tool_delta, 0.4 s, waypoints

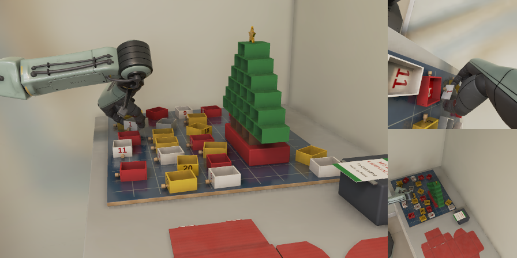R -173 314 1031, 30 77 56, -88 0 48, 22, tips 19 27 149, 20 84 150, 8 52 85, -13 48 75. Base. Camera 363, 0 31 95, 100 1 0

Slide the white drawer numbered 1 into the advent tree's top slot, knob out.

R461443442518494520485t501512498i501490498m500500494r500501496
